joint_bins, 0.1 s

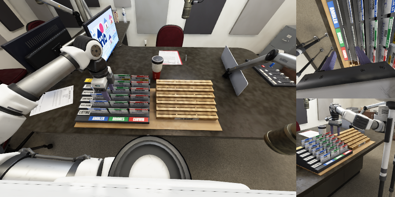R joints -96 104 74 121 69 97 61, 566 206 253, -1 0 -100, 100 0 -1, 60. Torso joints 609. Base. Head 2 52. Camera 245 2 633, 61 2 -79, 3 -100 0

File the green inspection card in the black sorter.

done
